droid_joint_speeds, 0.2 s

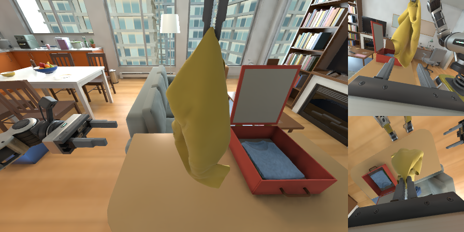R joints 141 15 -101 67 -45 111 -112, 397 -66 537, 0 0 -100, 21 98 0, 7. L joints 20 63 -20 105 152 -68 99, 386 182 312, 0 -100 0, -100 0 0, 60. Torso joints 431. Base. Head 0 34. Camera 128 0 543, 83 0 -56, 0 -100 0

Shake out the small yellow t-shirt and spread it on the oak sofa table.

[0.06, -0.01, -0.08, -0.02, 0.06, -0.01, -0.59, 0.93, -0.06, -0.11, 0.10, -0.03, -0.12, -0.05, 0.06, 0.45, -0.006, 0.000, 0.000, 0.00, 0.00, 0.00]
